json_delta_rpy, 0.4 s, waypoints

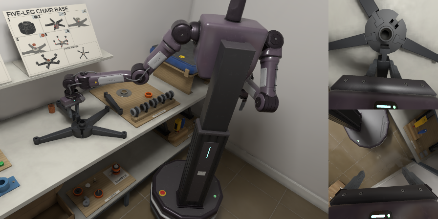R 238 -244 109, 0 0 -100, 96 26 0, 110. L 9 760 79, -1 0 -100, -74 67 0, 33. Base. Camera -1095 384 961, 81 -9 -58, -2 -99 13

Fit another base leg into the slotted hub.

{"right": {"position": {"x": 0.0, "y": -0.3, "z": -0.1}}, "left": {"position": {"x": -1.2, "y": -2.0, "z": -10.7}, "rotation": {"roll": 0.2, "pitch": -0.1, "yaw": 0.0}, "grip": 0.00}}
